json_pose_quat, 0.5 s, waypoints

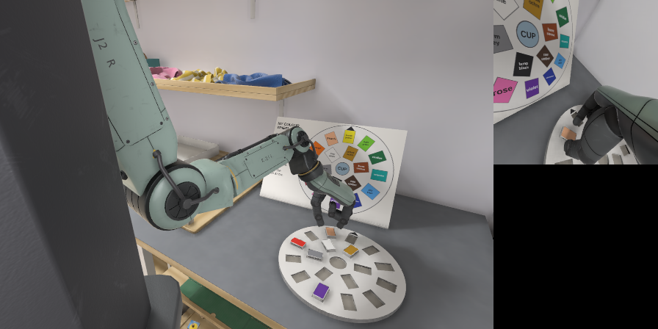R 349 -459 50, 0 0 -100, -30 -95 0, 19, tips 19 30 148, 20 82 150, 8 53 78, -13 50 70. Base. Camera -204 -163 484, 91 -10 -40, -11 -99 0
{"arm": {"position": [0.349, -0.459, 0.050], "rotation": [0.001, 0.989, -0.151, -0.001], "gripper": 0.019, "thumb": [0.019, 0.030, 0.148], "index": [0.020, 0.082, 0.150], "middle": [0.008, 0.053, 0.078], "ring": [-0.013, 0.050, 0.070]}, "base": [0.000, 0.000, 0.000]}

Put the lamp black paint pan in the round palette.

{"arm": {"position": [0.475, -0.326, 0.069], "rotation": [0.001, 0.989, -0.147, 0.000], "gripper": 0.018, "thumb": [0.020, 0.030, 0.149], "index": [0.020, 0.083, 0.150], "middle": [0.008, 0.052, 0.090], "ring": [-0.013, 0.049, 0.079]}}
